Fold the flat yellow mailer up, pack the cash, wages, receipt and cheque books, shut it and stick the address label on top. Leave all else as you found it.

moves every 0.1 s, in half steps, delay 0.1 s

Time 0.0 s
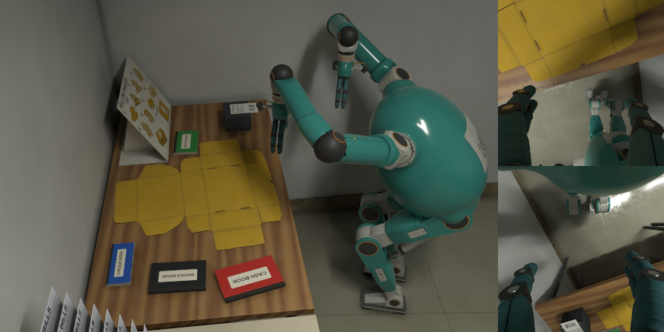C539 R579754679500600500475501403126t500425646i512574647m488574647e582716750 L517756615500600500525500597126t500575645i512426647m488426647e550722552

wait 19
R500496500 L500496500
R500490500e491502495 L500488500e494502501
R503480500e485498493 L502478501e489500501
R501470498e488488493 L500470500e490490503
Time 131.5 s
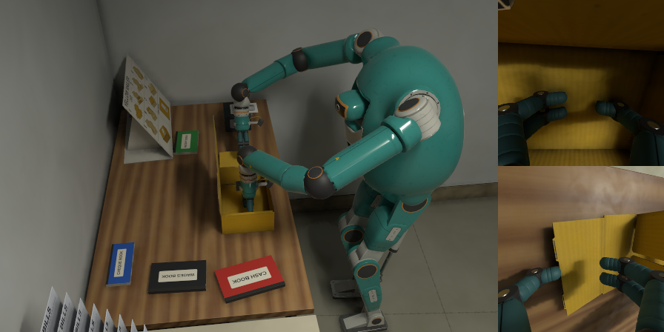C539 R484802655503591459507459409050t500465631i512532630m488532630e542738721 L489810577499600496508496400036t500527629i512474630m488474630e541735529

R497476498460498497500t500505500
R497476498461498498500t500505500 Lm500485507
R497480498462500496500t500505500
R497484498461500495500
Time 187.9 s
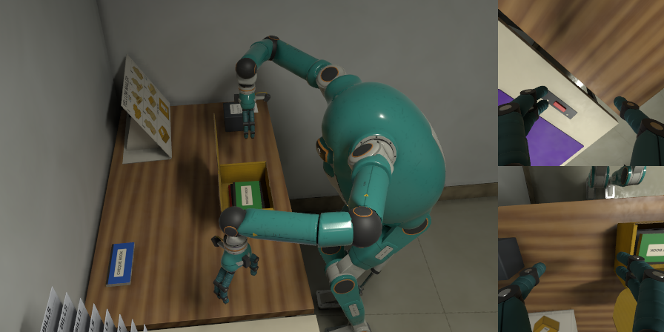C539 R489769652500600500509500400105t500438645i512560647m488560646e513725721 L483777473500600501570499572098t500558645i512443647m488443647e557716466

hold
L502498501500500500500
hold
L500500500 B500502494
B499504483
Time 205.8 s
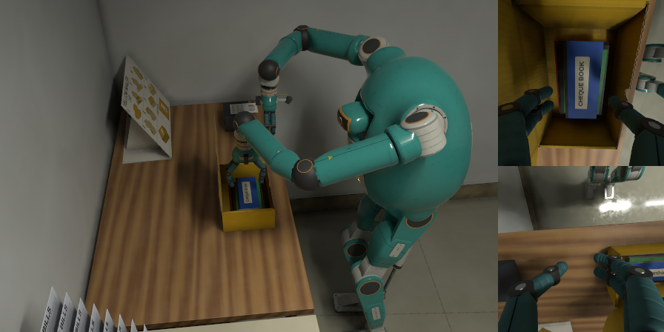C539 R509769647500600500508500400038t500472646i512526646m488526646e543712714 L488780585499600500600501499074t500546646i512454647m488455646e532727525

L541470423500560500500i500512500m500513500
L545482419498564499500t500494500i500512500m500512500
L544488420500564497500t500489500i500511500m500510500
L544488420500566497500t500491499i500506499m500505499
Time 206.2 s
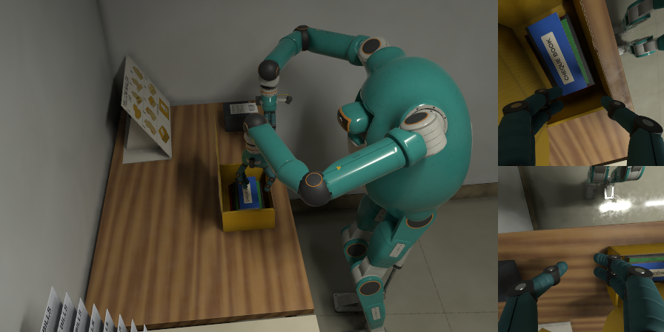C539 R509769647500600500508500400038t500472646i512526646m488526646e543712714 L498775568499600500589501454049t500535646i512469647m488470646e538725506

L544488420498566499500t500498500i500503500m500502500
L544488420498564499500t500496499i500503499m500502500
L544488420500564497500t500485496i500512497m500511498
L544488420500566497500t500497500i500501500m500501500
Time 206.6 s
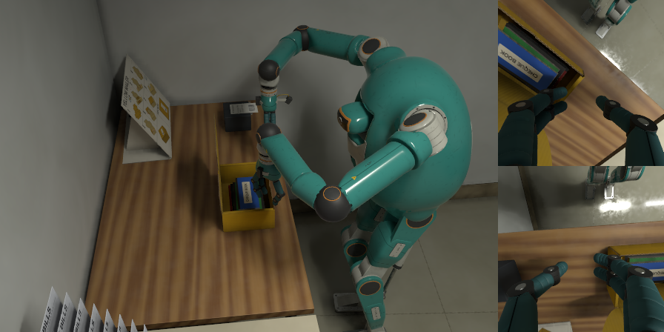C539 R509769647500600500508500400038t500472646i512526646m488526646e543712714 L507772551500600500557500418035t500526644i512475646m488474646e547721489

L542488422500566500500t500493499i500506499m500506499
L540488425500562500500t500506503i500495502m500495502
L533490440498548499500t500505501
L523494460500534497500m500496501
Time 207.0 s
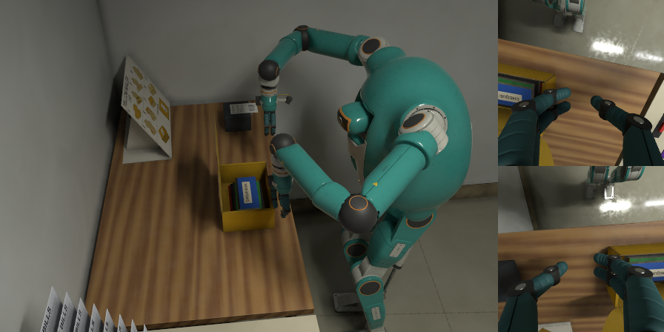C539 R509769647500600500508500400038t500472646i512526646m488526646e543712714 L515769536499600500519500402031t500524645i512476646m488476646e557717477

L510498480501518498500
L503500492500506500500
hold
hold
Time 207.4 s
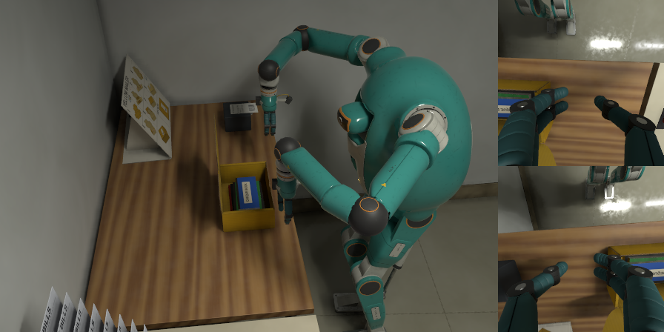C539 R509769647500600500508500400038t500472646i512526646m488526646e543712714 L517769533500600500507500400038t500528645i512473647m488473647e562715473

R491486495500490500500 L489486504500508500500
R479470491500478500500 L478470509500520500500
R463448486500462500500 L462450514498536499500
R449432484502450501500 L447432520498550499500
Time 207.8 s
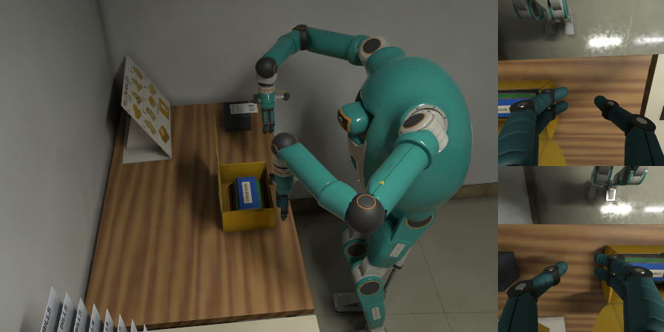C539 R504763646500600500524500403038t500472646i512526646m488526646e540709711 L513763534500600500492500400038t500528645i512473647m488473647e558712476

R440424479502442501500 L437424522500556500500
R435428476502438501500 L433426522500560500500e452458543
R432440473500436503500 L430440522499562502500e455446546
R431456472500436503500 L426456521499564502500e457456550
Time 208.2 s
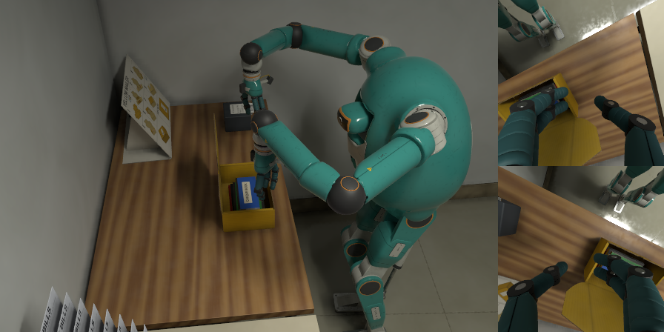C539 R490747641500600500564500423038t500472646i512527646m488527646e532703701 L499747539500600500450500413038t500528645i512473647m488473647e547703485

R426472471500436503500 L423472522499564502500e459476554
R424482467502436504500 L420482522498564503500e459486557
R424486467502436504500 L419486521499564504500
R428490470502440504500 L423490519499560504500
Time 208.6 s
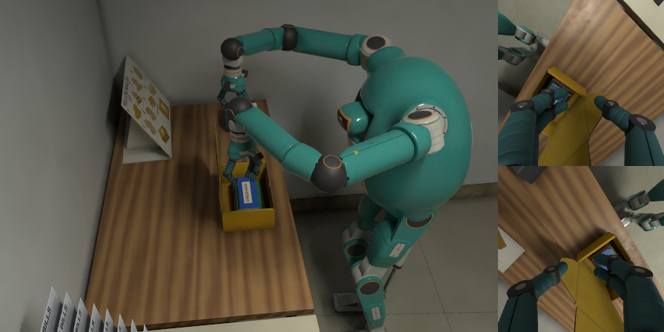C539 R474742634499600500592501461038t500472646i512527646m488527646e525700687 L481743543499600499416499446038t500528645i512473647m488473647e538699498

R441494475501450506500 L438494515499548504500
R459496481499464504500 L457496510499534504500
R479498491500482503500 L478498506499518502500
R492498497 L492498501499506502500
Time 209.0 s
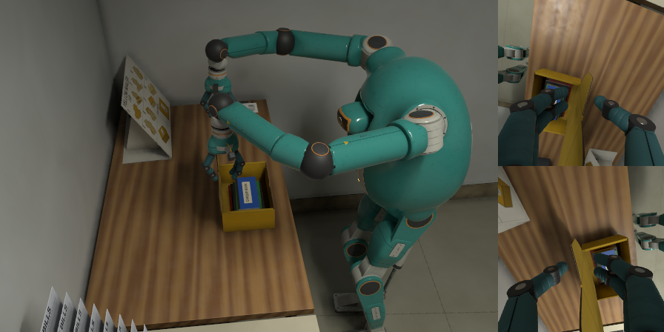C539 R465741630497600500599503487038t500472646i512527646m488527646e522698677 L471741546497600499405497470038t500528645i512473647m488473647e534698507

hold
R500500500
R499504502 L500504500
R498514503 L497514498501500498500
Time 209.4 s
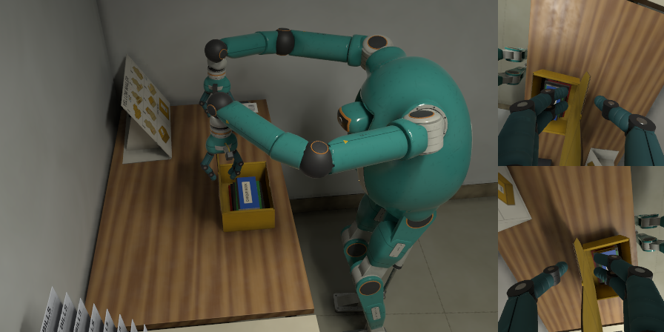C539 R464741630497600500599503488038t500472646i512527646m488527646e522698677 L471742546497600499405497471038t500528645i512473647m488473647e534698506

R495526504500500497500t500504500i500497500m500496500 L492526497502500497500t500497500i500504500m500504500
R494540505499500494500t500505500i500496500m500495500 L491540495501502496500t500496500i500505500m500505500
R494550505t500505500i500496500 L492548494501502496500i500505500m500505500
R496552502t500505500i500496500m500495500 L495552496t500496500i500505500m500505500
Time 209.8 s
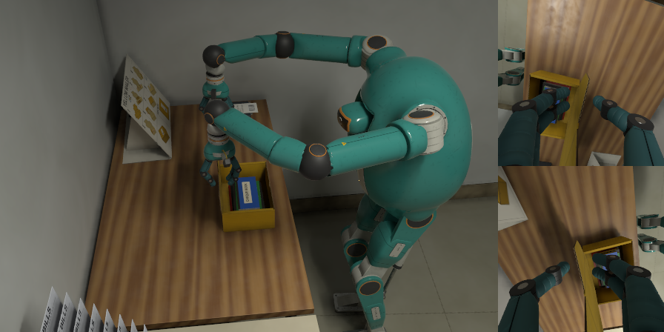C539 R463750631499600500599501487030t500476645i512523646m488523646e522702677 L470750545500600500404500471031t500525645i512477647m488477647e533702508

R497548500500500500500t500505500i500496500m500495500 L497548500t500496500i500505500m500505500
R500542500t500505500i500496500e502514501 L500542500t500496500i500505500m500505500
R500534500t500505500i500496500m500495500 L500532500t500496500i500505500m500505500
R500518500t500505500i500496500m500495500 L500518500t500496500i500505500m500505500
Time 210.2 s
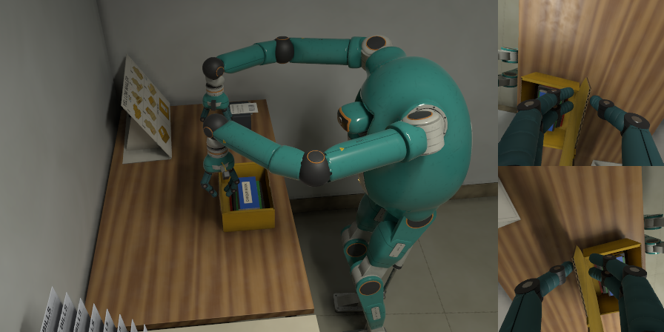C539 R463758631499600500599500488021t500481645i512520646m488518646e522706677 L469758544500600500404500471022t500521645i512482647m488482647e534706508

Rt500505500i500496500m500495500 L500508500t500496501i500505500m500505500
Rt500505500i500496500m500495500 Lt500496501i500505500m500505500
Rt500505500i500496500m500495500 Lt500496500i500505500m500505500
Rt500505500i500496500m500495500 Lt500494500i500505500m500505500
